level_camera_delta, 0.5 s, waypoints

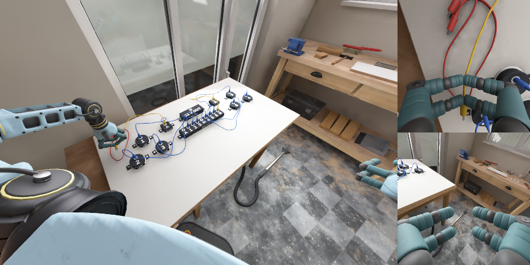R 532 358 180, 36 36 86, 92 -28 -27, 25, tips 19 -21 109, 19 21 109, -19 21 109, -19 -21 109. L -402 530 375, 0 100 0, 85 0 53, 0, tips 19 5 108, 19 -6 108, -19 -7 107, -19 6 107. Base. Head 22 50. Camera 591, 0 76 64, 100 0 0

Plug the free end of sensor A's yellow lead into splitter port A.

R500500500500500500500t500500500i500500500m500500500r500500500 L573430525505502503500t500489491i500517485m500515487r500486487 B500500500
